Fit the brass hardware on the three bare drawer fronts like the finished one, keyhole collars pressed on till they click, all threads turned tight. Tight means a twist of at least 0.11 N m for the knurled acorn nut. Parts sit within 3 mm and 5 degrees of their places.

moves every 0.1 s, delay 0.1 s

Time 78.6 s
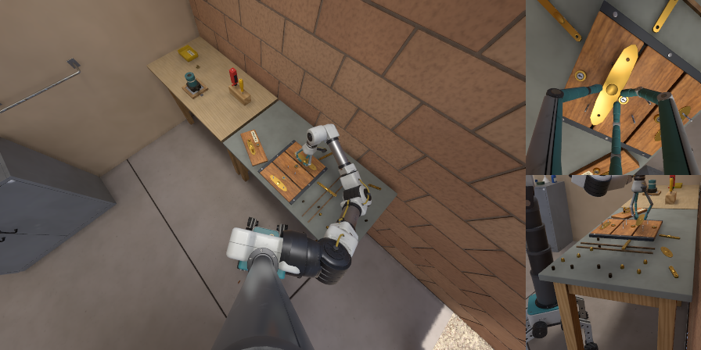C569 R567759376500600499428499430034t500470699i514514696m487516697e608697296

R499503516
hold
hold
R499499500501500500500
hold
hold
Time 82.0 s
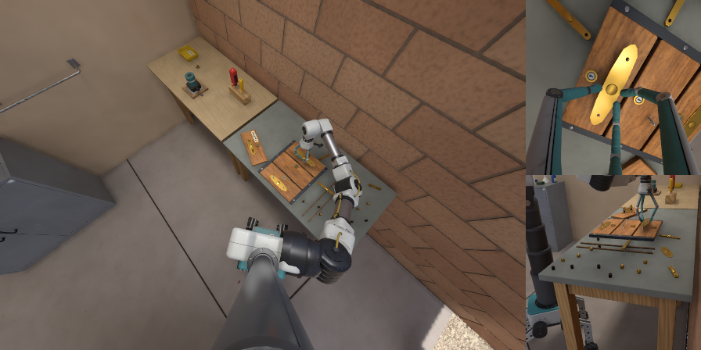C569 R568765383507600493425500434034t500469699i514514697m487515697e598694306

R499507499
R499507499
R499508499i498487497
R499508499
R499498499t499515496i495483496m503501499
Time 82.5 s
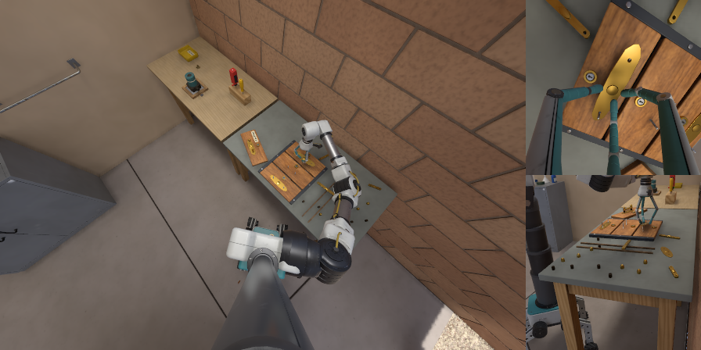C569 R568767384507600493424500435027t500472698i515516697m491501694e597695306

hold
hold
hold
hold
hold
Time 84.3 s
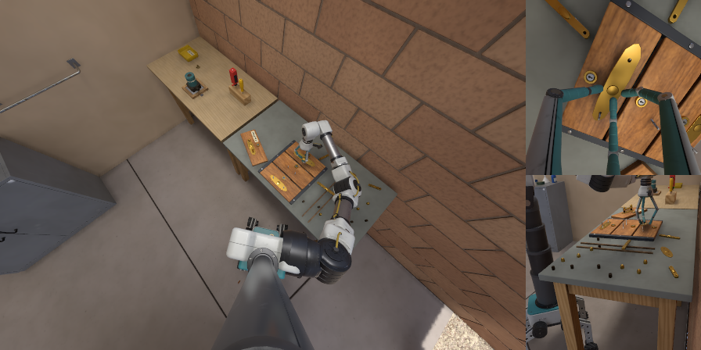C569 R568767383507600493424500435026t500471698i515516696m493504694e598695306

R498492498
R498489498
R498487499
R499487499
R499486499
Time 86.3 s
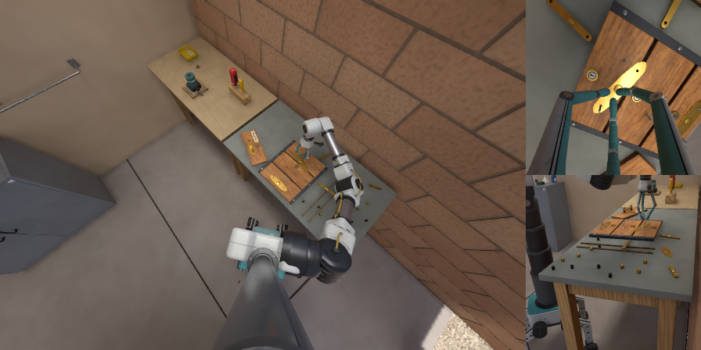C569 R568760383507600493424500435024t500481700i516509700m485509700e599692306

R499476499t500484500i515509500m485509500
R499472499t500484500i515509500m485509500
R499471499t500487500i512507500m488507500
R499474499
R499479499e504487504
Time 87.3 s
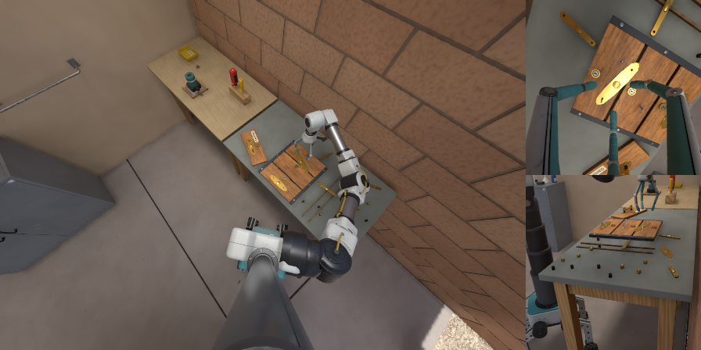C569 R568747383507600493424501435073t500457700i538522700m463522700e602685308

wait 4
R498503497501502500500t500504500i497498500m504498500
R496508495502505501500t500505500i496497500m505497500
R495517492503509502500t500505500i496497500
R494525490503512502500t500504499i495497499m505497499
R493531489504514503500t500501500i498500500m500499500
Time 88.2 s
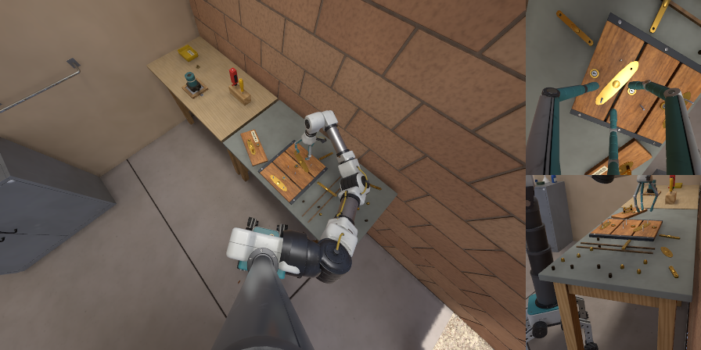C569 R567750382505600495421501439063t500462700i534519700m468519700e603688306

R493533489504515503500m499500500
R494530491504514503500
R496525493503511502500
R498518496503508502500
R498512497502505501500
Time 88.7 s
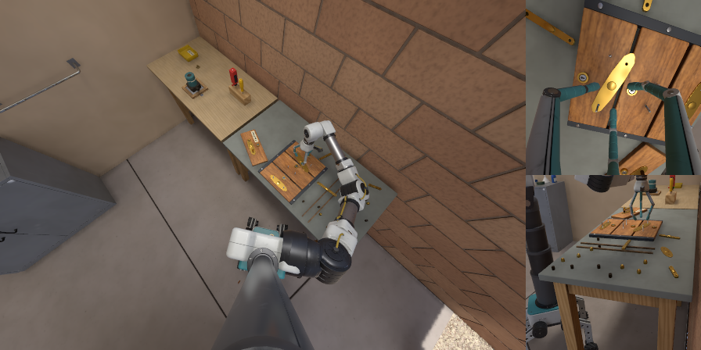C569 R565762379501600499411500454061t500463700i532519700m468518700e605695300

hold
hold
hold
hold
hold
hold
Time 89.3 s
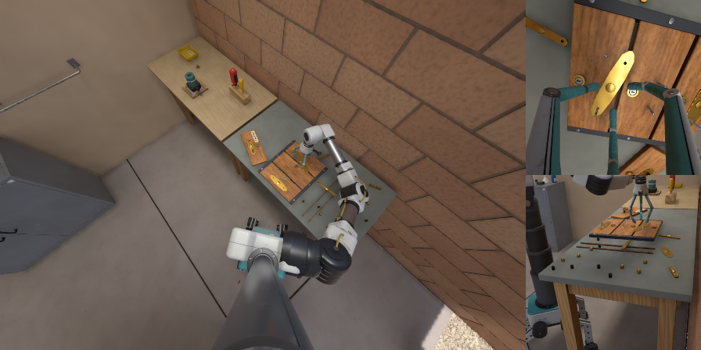C569 R564764379500600500410500457061t500463700i532519700m468518700e605696299

hold
R499504499
R499509499
R499514499
R499516500
R499515500
R499512499
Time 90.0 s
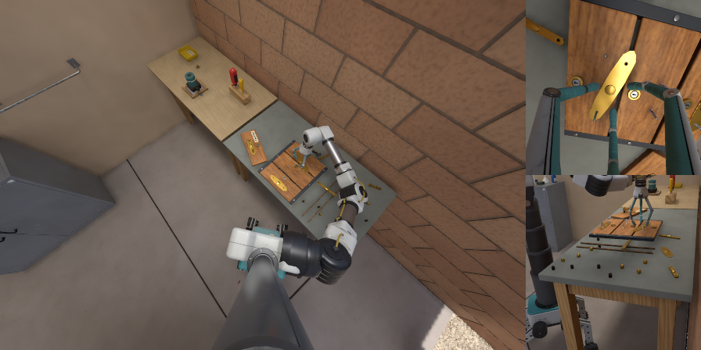C569 R565769379500600500410500457061t500463700i532519700m468518700e604698299

R499509499500500500500
R499506499
hold
hold
hold
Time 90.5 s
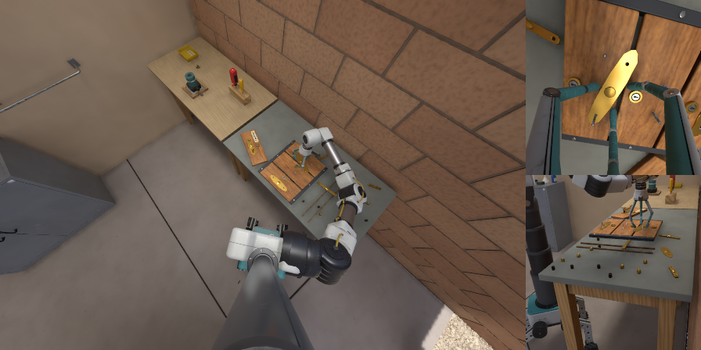C569 R565771379500600500410500457061t500463700i532519699m468518699e604698299

Rt500505500i496497500m504498500
hold
Rt500506500
Rt500506500i496497500m504498500
Rt500506500i496497500m504497500
Rt500506500i496497500m504497500
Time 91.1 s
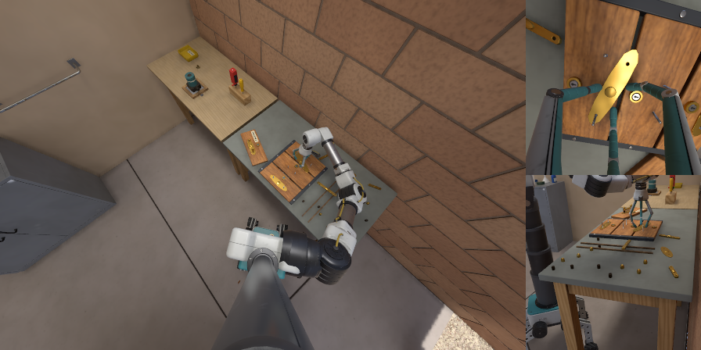C569 R565771380500600500410500457052t500469700i529517699m472516699e604698299

Rt500501500i496498500m504497500
Ri496497500m504497500
Ri496497500m504497500
Ri496497500m505497500
Ri495497500
Rm505497500
Ri495497500m505497500
Ri495497500m501499500
Ri495497500
hold
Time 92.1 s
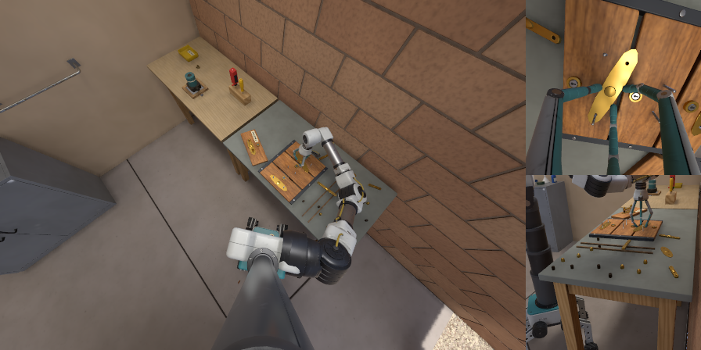C569 R565771380500600500410500457044t500468700i522514700m477514700e604698300

Ri495496499
Ri495496499
hold
hold
Ri495496500
hold
hold
Ri495495499
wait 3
Ri499498499
Rt500508498i492493497m509494497
Rt500509498i491493497m510493497
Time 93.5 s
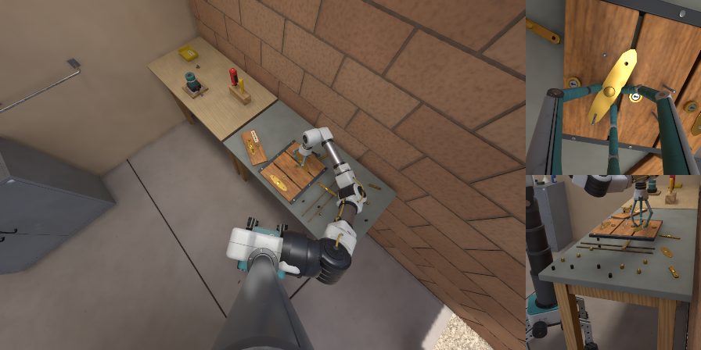C569 R565771380500600500410500457040t500469700i519513699m479513699e604698300

Rt500509498i491492497
Rt500507499i492492497m506494498
Rt500509498i492492496m507493497
Rt500510498i491491496m508493497
Rt500511497i490490496m509492496
Rt500512497i490489496m509491496
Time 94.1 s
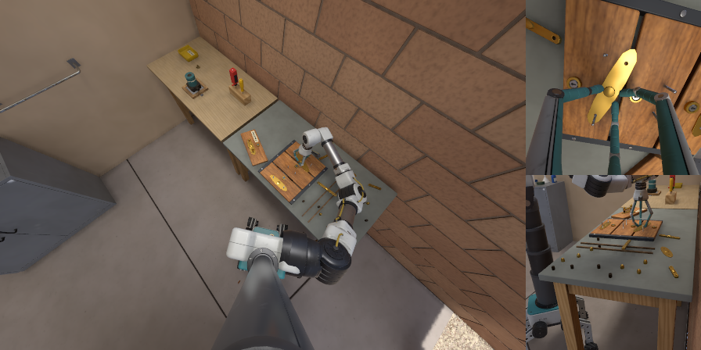C569 R565771380500600500410500457029t500472698i511512698m487513697e604698299

Rt500513497i490488495m509490496
Rt500514497i490487495m509489496
Rt500515497i489487495m510488496
R500501499
R500499499
R500497498
R500495498
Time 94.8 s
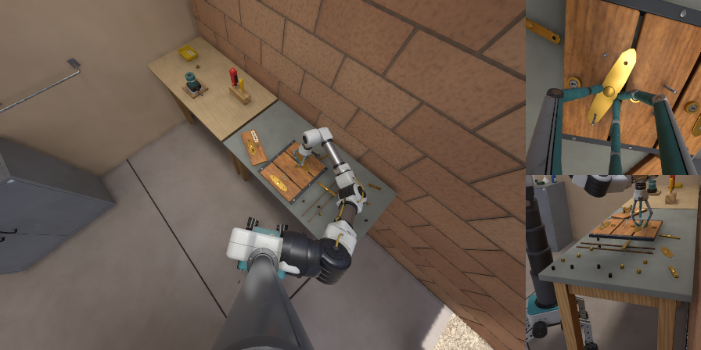C569 R565771380500600500410500457025t500471699i506512697m492512696e604698299

R499493498
R498491499m504496498
R498490499t500509498i488494496m511496497
R499491500t500495504i505504505m496505505
Rt500495504i505504505m496505505
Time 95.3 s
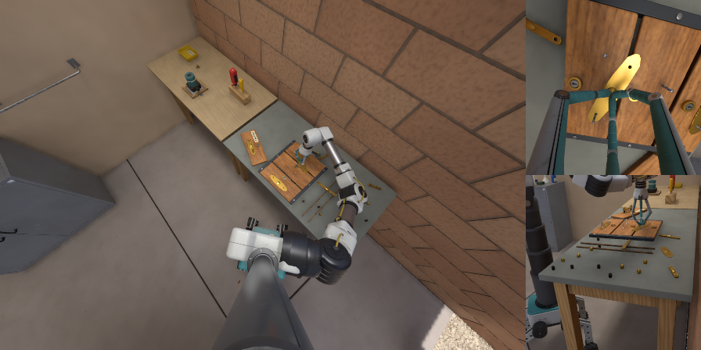C569 R564769379500600500410500457001t500489695i503501694m494500694e604698299

Rt500497503i502502503m499503503
Rt500503501i498499501m502499501
Ri496498500m504498500
R499499499t500504500i496498500m504498500
Rt500505500m504498500
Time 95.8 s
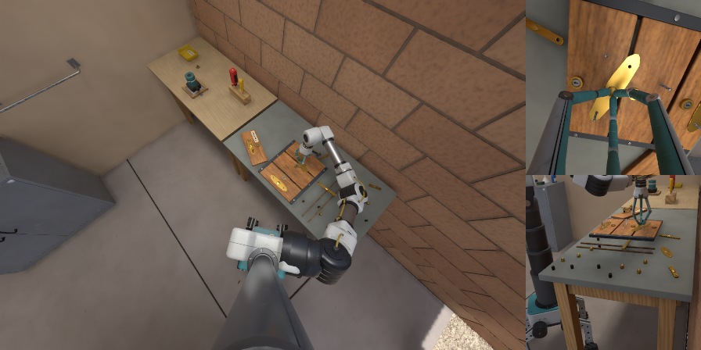C569 R565768379500600500410500457004t500487699i505503699m494503699e605697299

Rt500503500i501501500m500501500
R499495499t500495500i509506500m492505500
R499490499t500496500i506504500m495504500
R498482499500502500500i504503500m496502500
R498475498500506500500t500499500
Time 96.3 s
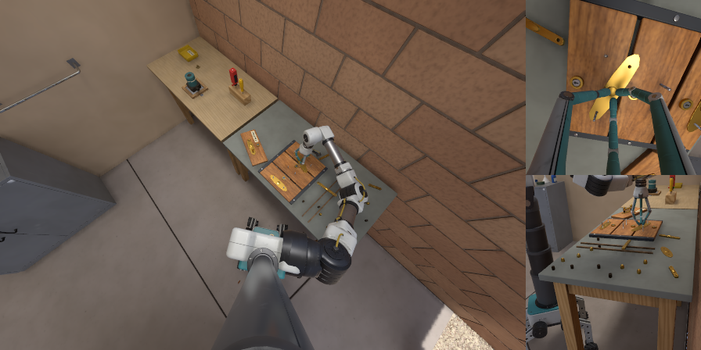C569 R565767379500600500410500457013t500486699i511506700m489506700e605697299

R497473498500508500500t500494500i505503500m495503500
R497474497t500489500i510506500m490506500
R497481497t500485500i514508500m486508500
Rt500489500i511506500m489506500
hold
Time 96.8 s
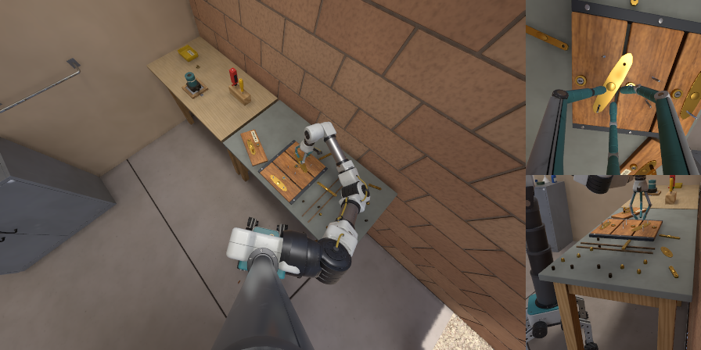C569 R564758378500600500407500463042t500472699i523514700m476513700e606694300

hold
hold
hold
R499498499t500495501i504502501m496503501
Rt500479504i519511504m482511504
Rt500456504i538522504m462522504
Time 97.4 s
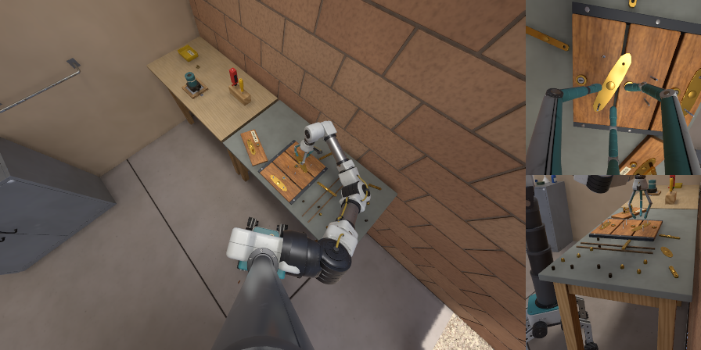C569 R564757378500600500407500463066t500460702i534520702m466520702e606694300

Rt500452500i546527499m454527499
Rt500461495i535520495m465520495
hold
hold
Rt500498500
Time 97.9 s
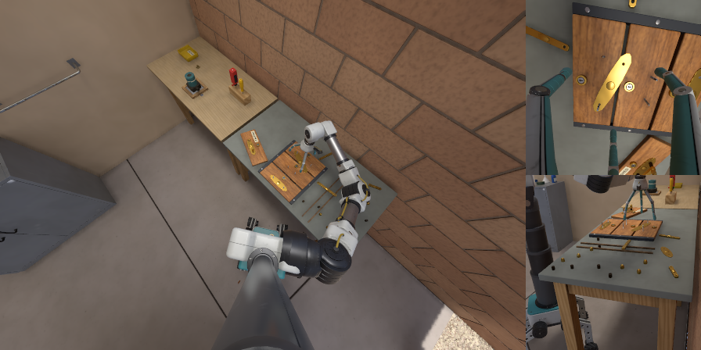C569 R564757378500600500407500463175t500404699i583548700m417548700e606694300

Rt500501501
Rt500507500i495497500m505497500
Rt500512500i490494500m510494500
Rt500511500i490494500m510494500
Rt500511500i491495500m509495500
Rt500511500i491495500m509495500
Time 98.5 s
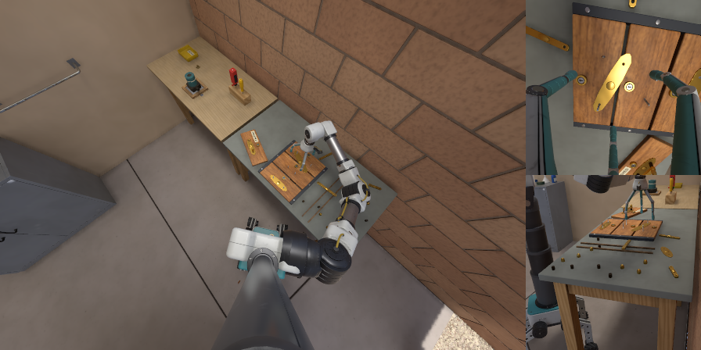C569 R564757378500600500407500463153t500417700i572541700m428541700e606694300

Rt500511500i491495500m509495500
Rt500511500i491495500m509495500
Rt500511500i491495500m509495500
Rt500511500i491494500m509495500
Rt500511500i491494500m509495500
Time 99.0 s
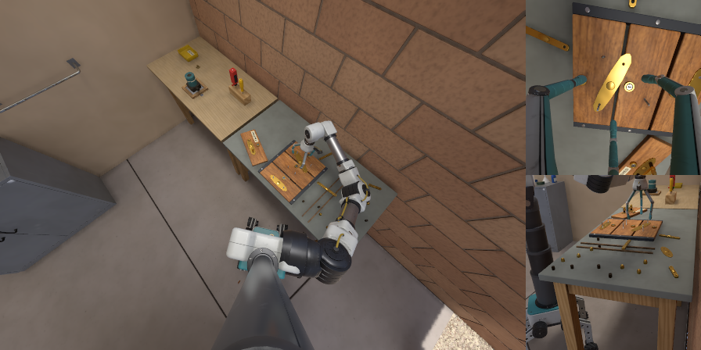C569 R564757378500600500407500463114t500439700i556532700m445532700e606694300

Rt500511500i490494500m510494500
Rt500511500i490495500m510494500
Rt500511500i490495500m510494500
Rt500512489i490494497m510494497
Rt500512479i490494488m510494487
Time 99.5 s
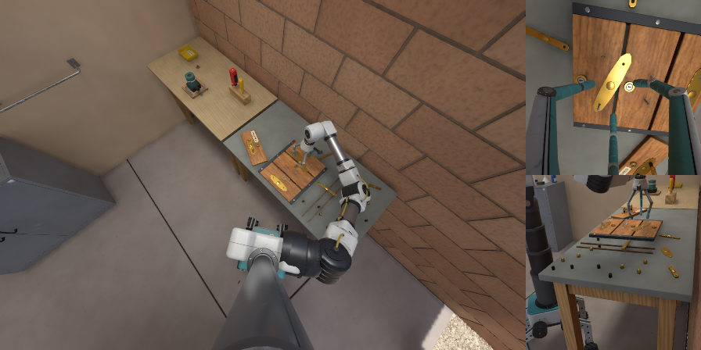C569 R564757378500600500407500463080t500456699i541524700m459524700e606694300

Rt500510476i490494478m510494477
Rt500504487i496498487m504498487
Rt500502492i497499487m503499487
Rt500501499i499499500m501499500
Rt500506497i493496498m507496498
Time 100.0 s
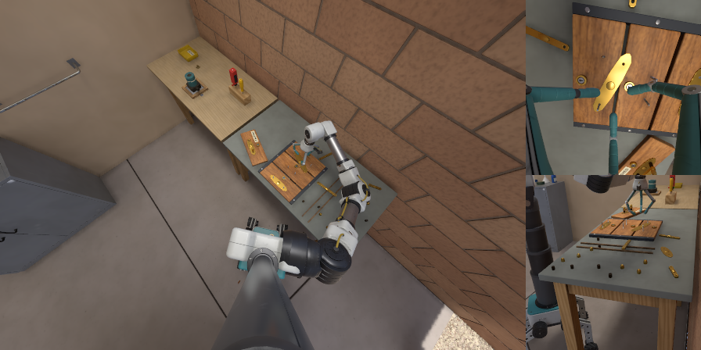C569 R564757378500600500407500463052t500468672i528517677m472516676e606694300

Rt500501499i499499499m501499499
Rt500504498i495497496m505497496
Rt500506497i492495495m508495495
Rt500497499i502501494m498502495
Rt500498499i501501494m499501495
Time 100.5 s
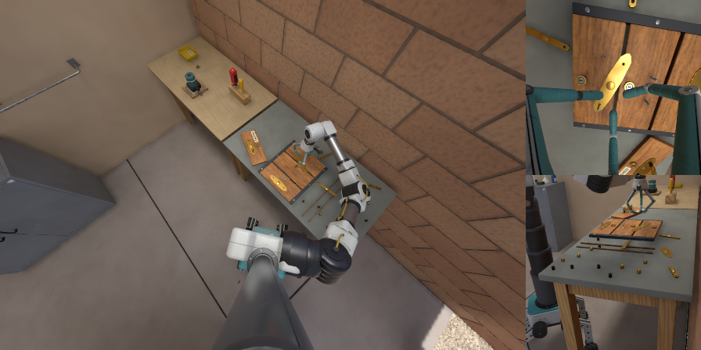C569 R564757378500600500407500463034t500476669i520511673m480511673e606694300

Rt500494501i507504498m493504498
Rm496502500
hold
hold
R498509500
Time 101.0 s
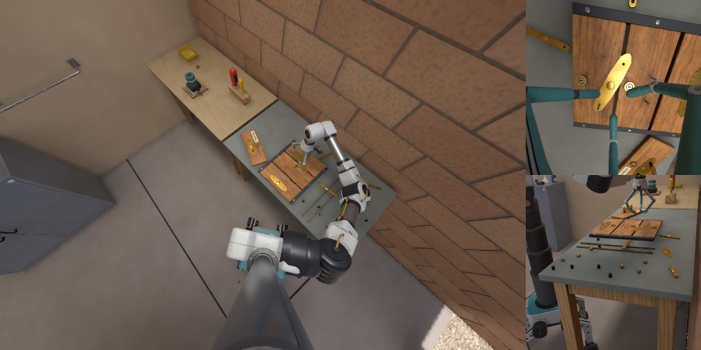C569 R564757378500600500407500463050t500469670i527516670m473516670e606694300

R498519500
R498529499
R499532499
R499534499
R499532498
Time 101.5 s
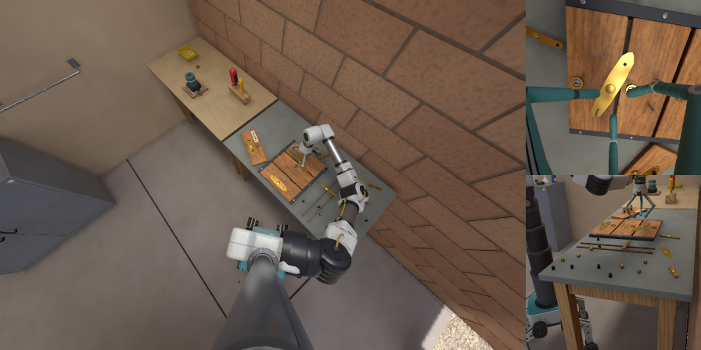C569 R564767378500600499407500463050t500469670i527516670m473516670e605697299

R499524499
hold
hold
hold
hold
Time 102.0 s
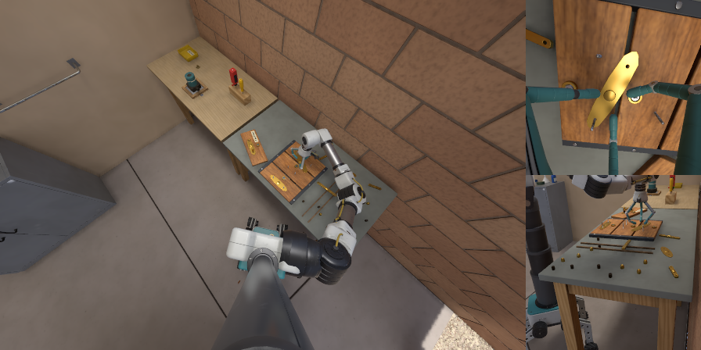C569 R564773378500600500407500463050t500469670i527516670m473516670e604699298

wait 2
R499501499t500499504i501501504m499501504
R498503499
R498505499t500499503
R498506499
R498507499
R499507499
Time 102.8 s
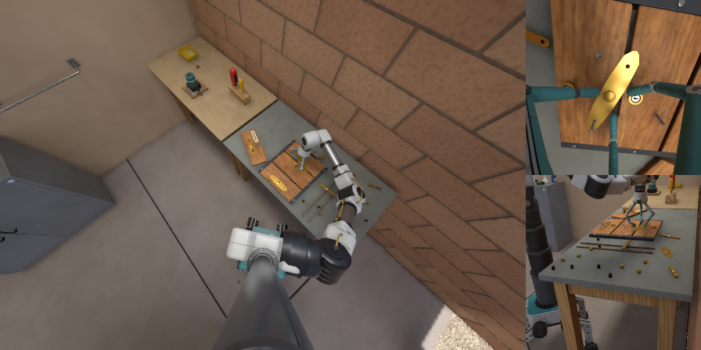C569 R564775378500600500407500463053t500467674i528517674m472517674e603700298

R499505499
R499504499
hold
R499502499
hold
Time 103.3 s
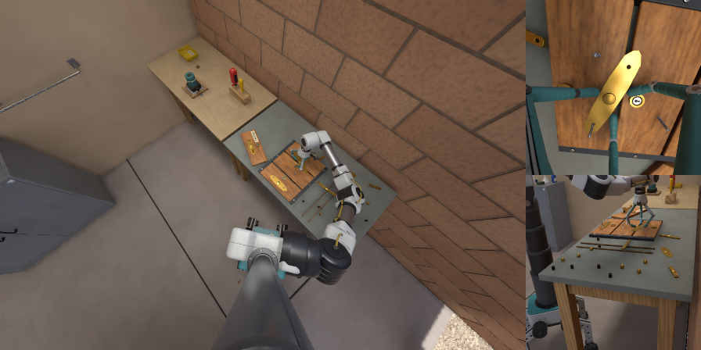C569 R564777378500600500407500463053t500467674i528516674m472517674e603701298

R499501499500499500500
hold
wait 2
R498502499500500500500t500501499m500499500
R498504499t500503499i496498499m504497499
R498506499t500506498i492495497m507495497
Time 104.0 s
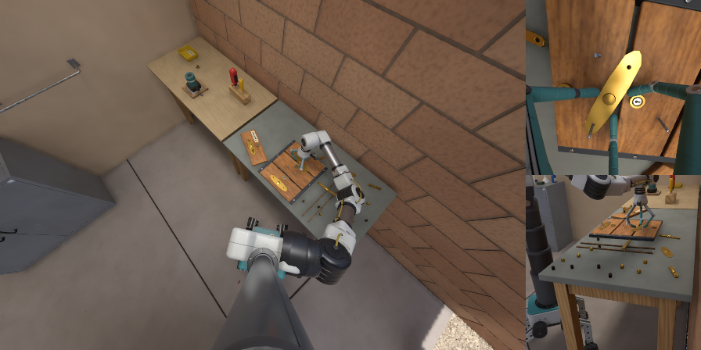C569 R564777379500600500407500463052t500468673i528516674m472516674e603701298

R499506499t500506498m507496497
R499506499t500504499i496498498m503498498
Rt500503499i497497498m503497498
Rt500504498i496496497m503496497
Rt500505498i495496497m504496497
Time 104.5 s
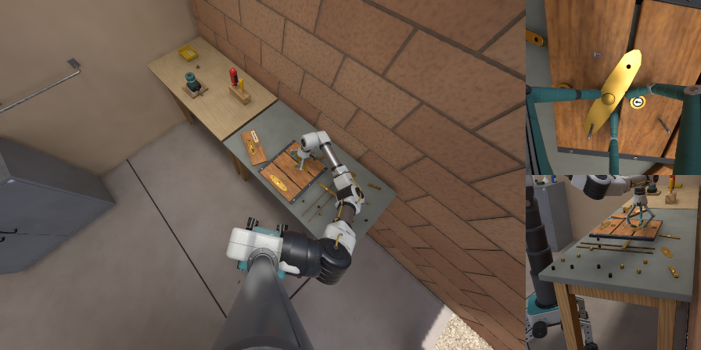C569 R564778379500600500407500463043t500471670i524515671m477515671e603701299

Rt500505498i494495497
Rt500506498i494496497m504496497
Rt500507495i493495494m504495494
hold
hold
Ri497495498m501495499
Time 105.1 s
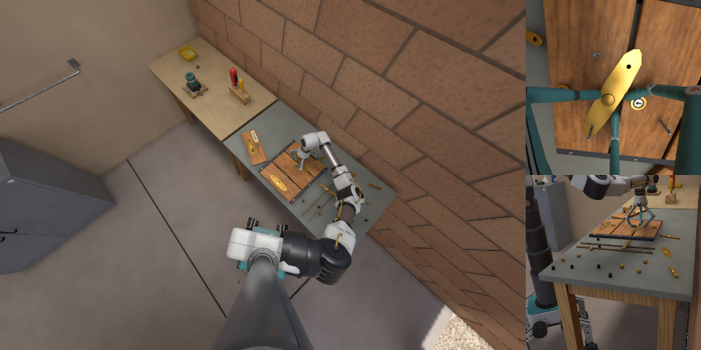C569 R564779379500600500407500463040t500471667i520515666m481515666e602701298

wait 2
R499500498
R499499498t500508497i499494498m500494499
R499497498
R499495499
R499494499
R499493499
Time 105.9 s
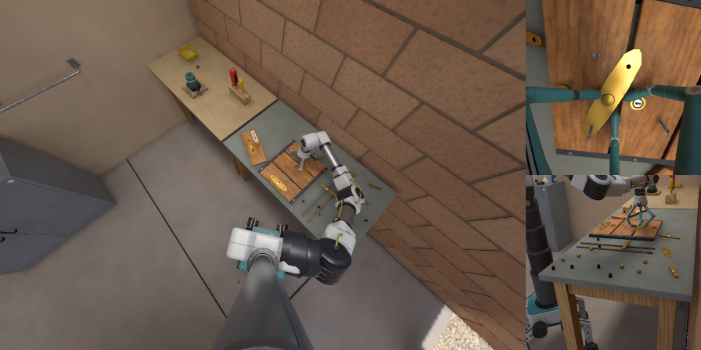C569 R564778378500600500407500463040t500470667i520514666m481514666e603701298

R499494499
Rt500509496i500494499m499494499
hold
hold
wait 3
R499496500i501494500m498494500
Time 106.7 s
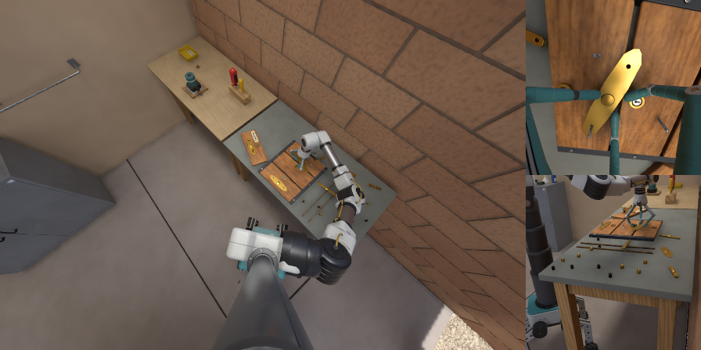C569 R564777378500600500407500463040t500470667i520514666m481514666e603701298

R499494500
R498493499
R498493499
R498493499
R499492499
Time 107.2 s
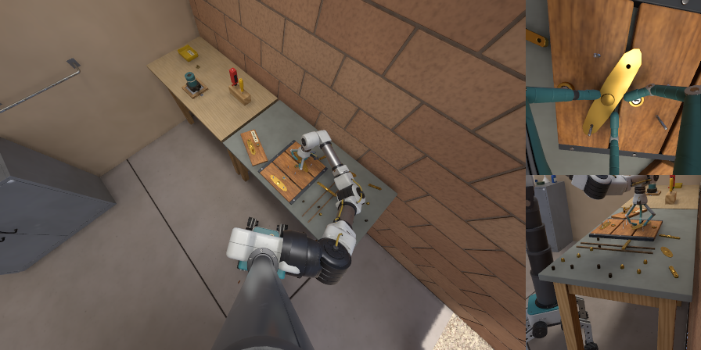C569 R564776378500600500407500463040t500470667i520514667m480514667e603700298

R499491499
R499492499
hold
hold
R499497499
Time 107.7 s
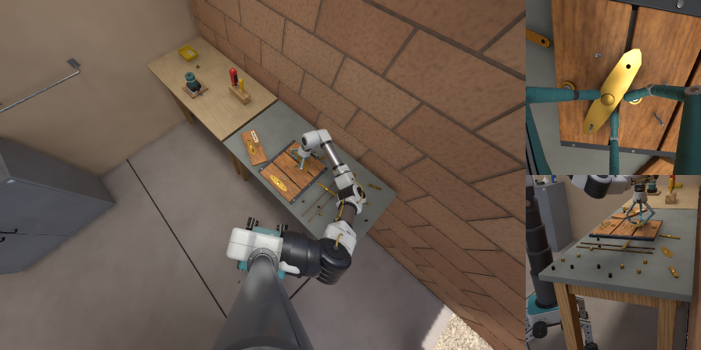C569 R564774378500600500407500463040t500470667i520514667m480514667e604700298

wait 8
R500496499
R499494499
R499492499
R499492499
R499492499t500509496i500492498m505500498
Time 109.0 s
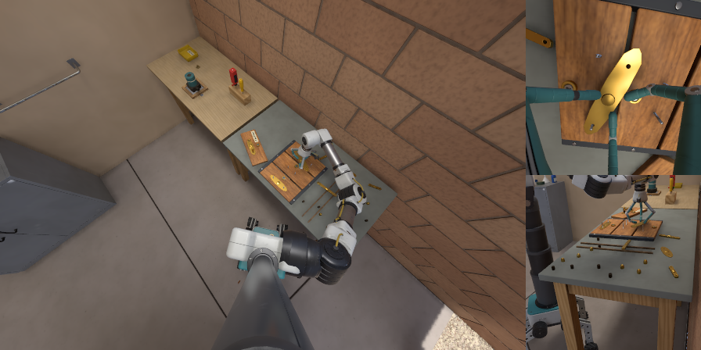C569 R564773378500600500407500463039t500471667i521515668m478509666e604699298

R499492499
R499491498
R499491498
R499492498
R499492498
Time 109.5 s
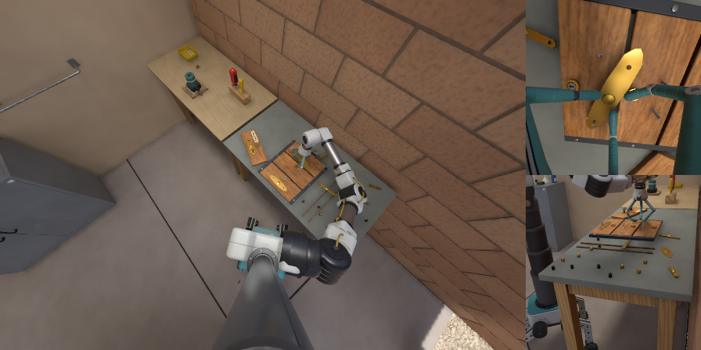C569 R564770378500600500407500463031t500476664i522510667m483509664e605698298

Rt500504501i492500498m503498500
Rt500497505i497504502m499501503
Rt500500504i496502502m502499503
Rt500502502i497499502m503499502
Rt500504500
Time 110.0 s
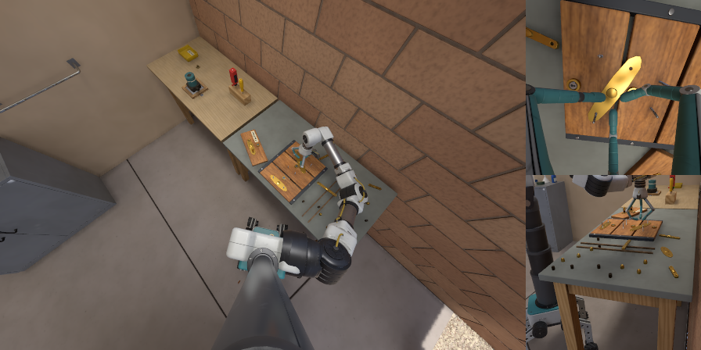C569 R564769378500600500407500463025t500479667i516510667m485509667e605698299

Rt500505500i496498500m504498500
Rt500504500i496498500m504497500
Rt500504500i496498500m504497500
Rt500504500i496497500m504498500
Rt500504500i496497500m504498500
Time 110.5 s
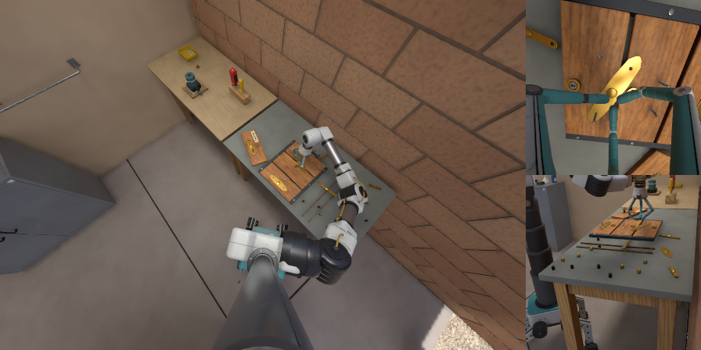C569 R564769378500600500407500463010t500487667i510506667m491505667e605698299

Rt500504500i496498500m504498500
Rt500504500i496498500m504498500
Rt500499500i503502500m496502500
R498500496500502499500t500492500i508505500m491505500
R498502492501505498500t500486500i513507500m487508500
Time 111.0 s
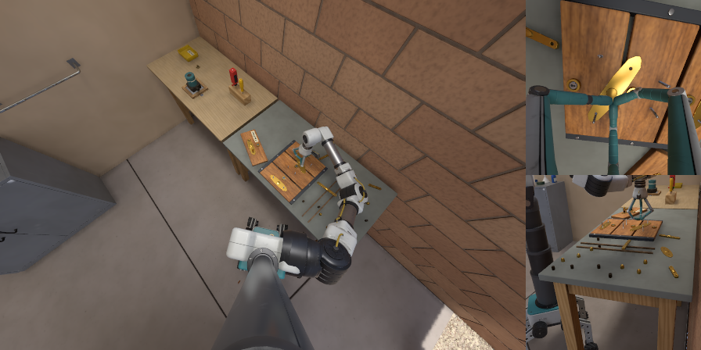C569 R564769378500600500407500463005t500490667i508504667m493504667e605698299

R497505489501507497500t500484500i514508500m485509500
R497507487501507496500t500484507i514508507m485508507
R497509489501506496500
R497509492501505497500
R498510495
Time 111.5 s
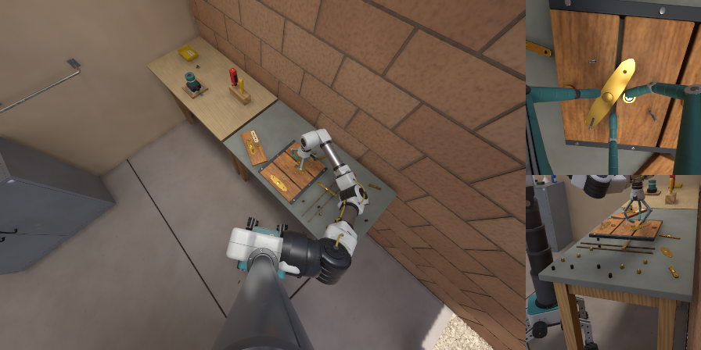C569 R564771375504600501405504470052t500467674i527516674m472516674e606700297

R499510497i501501500
R499510498
R499509498
R498507499
R499505499
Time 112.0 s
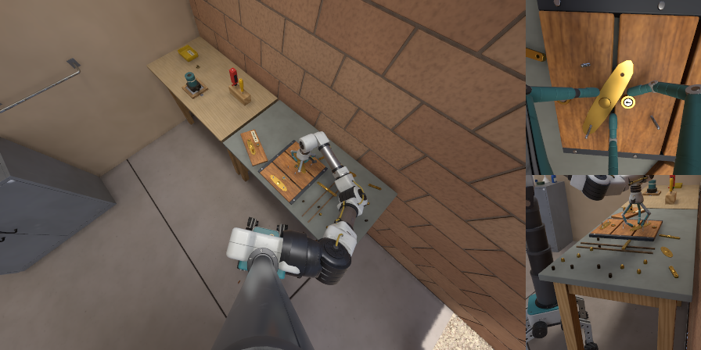C569 R564775374505600501404505472053t500467674i529517674m471516674e605701296

R499503499
R499502499
R501501500500498500500
R503500502500496500500
R505499503500494500500
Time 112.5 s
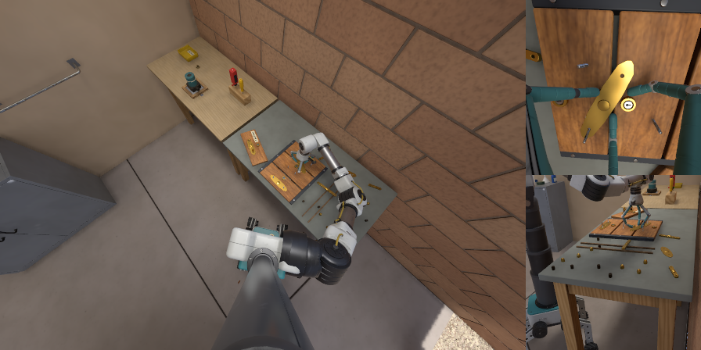C569 R564777374505600501404505472053t500467674i529517674m471516674e605702296

R505499505500492500500
R504499506500492500500
R502499508500492500500
R501498509500492500500m500499499
R500498510500492500500
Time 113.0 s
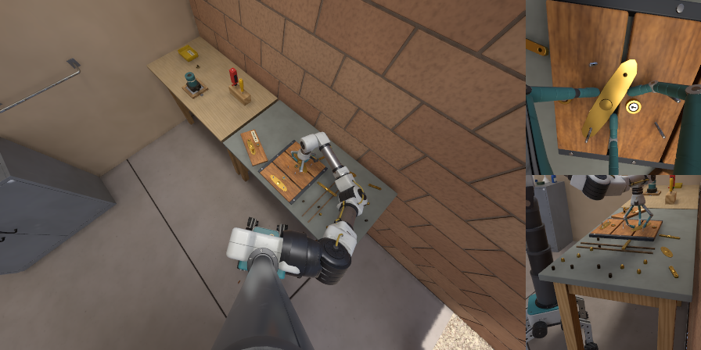C569 R565777376505600501407505463053t500467674i529517674m472517675e605700297

R499499509500493500500
R499499507
hold
Ri499499499
hold
